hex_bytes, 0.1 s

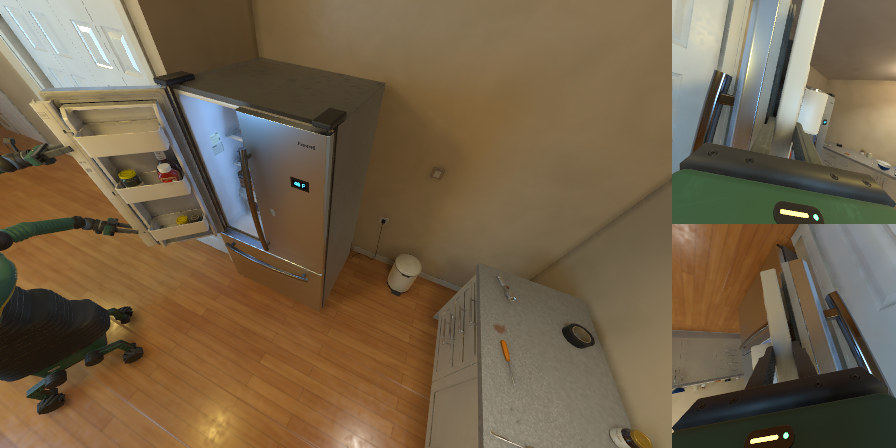R -1205 1179 971, 79 53 31, -37 0 93, 30. L -1192 606 975, 91 -19 36, 37 0 -93, 30. Base. Camera 2131, 6 72 69, 100 -8 0

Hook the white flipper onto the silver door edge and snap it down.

800800800800800800FFF800800800800800800FF7800800800
